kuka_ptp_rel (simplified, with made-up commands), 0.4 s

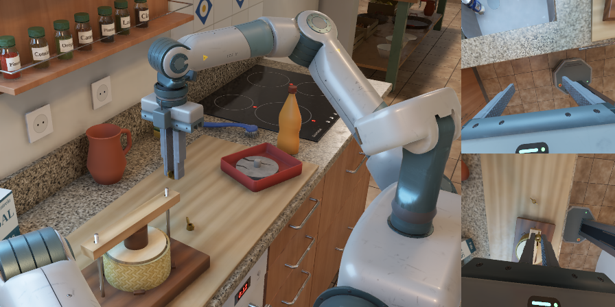R joints 126 26 -107 95 -58 88 -25, 576 -112 1155, -1 0 -100, -100 4 1, 16. L joints 23 121 -5 126 125 -89 28, 329 476 1152, 0 0 -100, 0 -100 0, 128. Torso joints 669. Base. Camera -48 758 1779, 43 -77 -48, -87 -50 2

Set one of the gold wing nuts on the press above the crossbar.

R: PTP_REL {A1 -1.43, A2 -0.71, A3 -0.41, A4 0.44, A5 -1.10, A6 -1.75, A7 1.95}
R: GRIP(0.0)
L: PTP_REL {A1 0.10, A2 0.02, A3 -0.04, A4 0.08, A5 0.02, A6 0.00, A7 0.04}
